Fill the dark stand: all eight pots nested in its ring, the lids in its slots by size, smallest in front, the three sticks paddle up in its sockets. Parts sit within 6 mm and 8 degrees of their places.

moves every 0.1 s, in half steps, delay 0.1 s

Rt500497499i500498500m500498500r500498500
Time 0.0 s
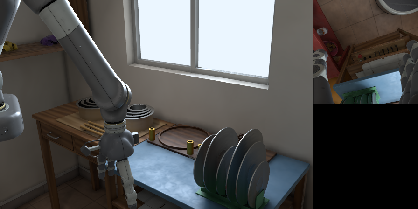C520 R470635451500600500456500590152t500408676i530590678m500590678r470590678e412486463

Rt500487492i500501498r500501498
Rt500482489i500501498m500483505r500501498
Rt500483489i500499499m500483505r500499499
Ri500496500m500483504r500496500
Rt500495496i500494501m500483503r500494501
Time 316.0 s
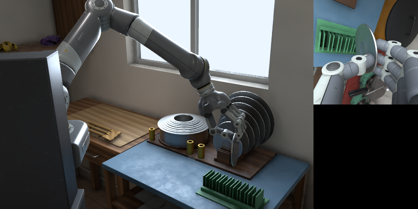C520 R562627508546587482581451469000t500505666i530526676m500526676r470525677e449517548

R499504539501462497500
R499504540502462499500
R499504539502462499500
R501504540500462500500
R501504540500462500500
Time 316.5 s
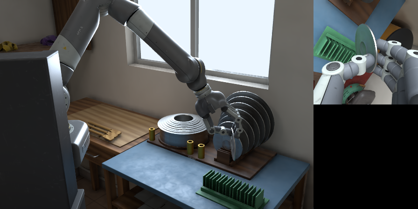C520 R562628519550587500587450500000t500505666i530526676m500526676r470525677e453505531

R499504540502462499500
R499502540502462499500
R501502540502462499500
R502504542502462499500e524494455
R501504540502462499500e523498462
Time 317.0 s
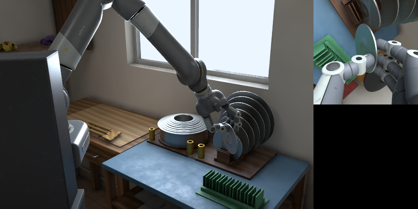C520 R563629531548586518581449530000t500505666i530526676m500526676r470525677e459500516

R501504538502462499500e523502469
R501504538502462499500
R503508537502464499500
R501512534500468500500
R502514529500472500500
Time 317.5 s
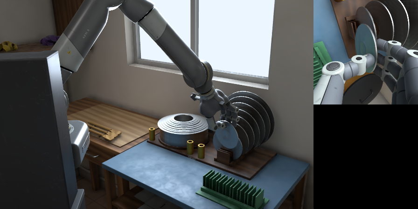C520 R563631542539586533565449556000t500505666i530526676m500526676r470525677e466502510

R500516523502478499500
R500518517502484499500
R501514510502490499500
R501512508500494500500
hold
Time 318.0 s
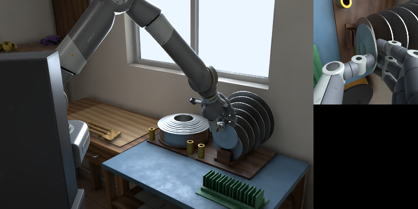C520 R563635546534586539557448564000t500505666i530526676m500526676r470525677e471506509

R499504503
hold
hold
hold
R499500498
R499502496
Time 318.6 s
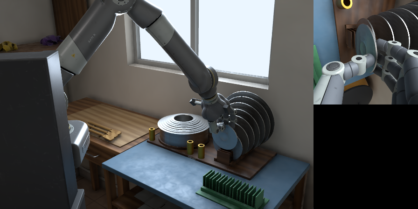C520 R563636546534586539557448564000t500505666i530526676m500526676r470525677e471506509

R499504496
R499506496
R499506496
R499504496
R499508498
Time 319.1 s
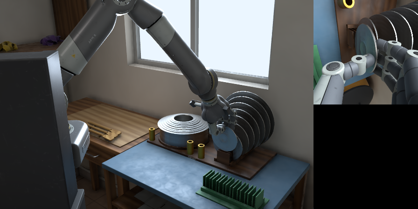C520 R563638545534586539557448564000t500505666i530526676m500526676r470525677e472506509

R498510501
R500508500
hold
hold
hold
R501510504497498503500
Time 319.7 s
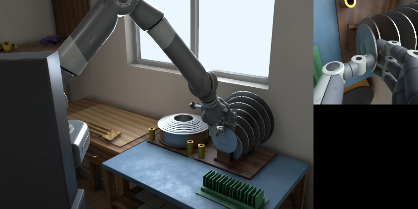C520 R562639545534586539557448564000t500505666i530526676m500526676r470525677e473507508

R503522508494498506500
R505534509490500508500
R505536509490502508500
R502534506
R500530500498500501500
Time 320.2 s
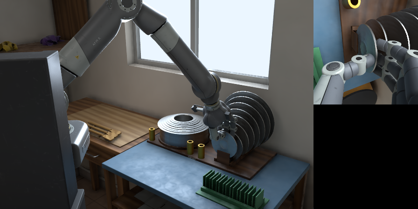C520 R563647547529590533559456567000t500505666i530526676m500526676r470525677e476513516

R501520497
R500510500
hold
R498502501
hold
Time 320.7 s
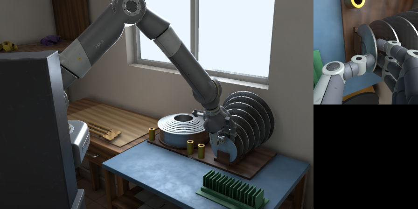C520 R563651547529590533559456568000t500505666i530526676m500526676r470525677e478515516

hold
Rt500489506i500499500m500499500r500499500
Rt500488507i500500501m500499500r500499500
Rt500488507i500501500m500501500r500499500
Rt500488506i500500499m500501500r500501500
Rt500490503i500500499r500501500
